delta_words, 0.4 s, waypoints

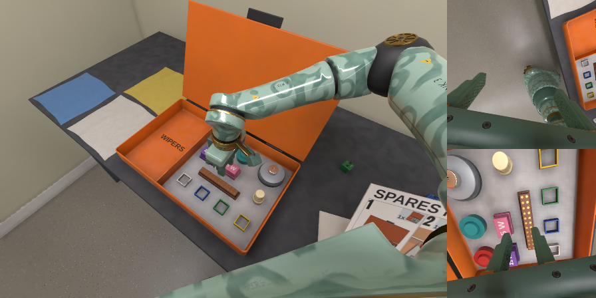R 6 504 300, 0 100 1, -55 1 -84, 32. L -463 218 193, 0 100 0, 96 0 30, 110. Base. Head -17 54. Camera 619, 0 81 58, 100 0 0

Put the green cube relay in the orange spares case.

R right 121 up 85 near 13 ccw 20 tipright 1 open 3 L right 1 tipaway 0 B500500500 E501500
